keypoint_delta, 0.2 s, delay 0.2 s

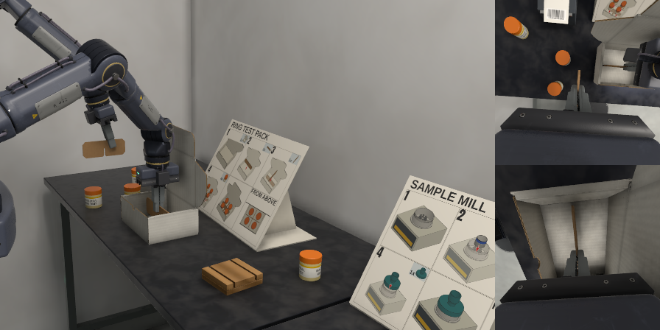R -241 526 1470, 0 100 0, 85 0 53, 2. L -394 371 1589, 22 97 14, 53 0 -85, 2. Base. Camera 587, 1 26 97, 100 -2 0

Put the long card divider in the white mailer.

R499518500504500502497500497 L500500500497500503502500496 B500500500
